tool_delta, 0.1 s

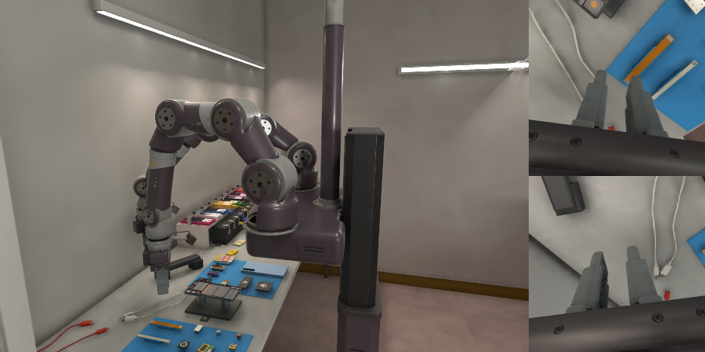R -375 460 1040, 1 100 1, 67 0 -74, 24. L -298 504 896, 0 100 1, 21 0 -98, 24. Base. Camera 1408, 0 20 98, 100 1 0

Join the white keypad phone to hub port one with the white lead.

R475491537500500501500 L449490509500500500500 B500500500
